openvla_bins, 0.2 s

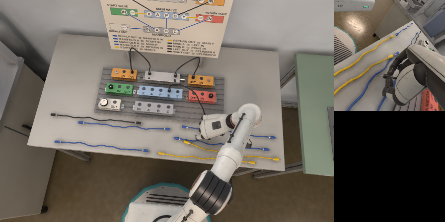R 204 124 1227, -1 26 97, -99 12 -4, 0, tips 24 52 153, 27 80 156, 9 62 90, -14 59 81, -31 59 73. Base. Camera 1230, 0 -32 -95

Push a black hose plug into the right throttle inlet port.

126 99 120 143 121 126 0 128 128 128 128 128 128 128 128 128 128 128 128 128 128 128 128 128 128
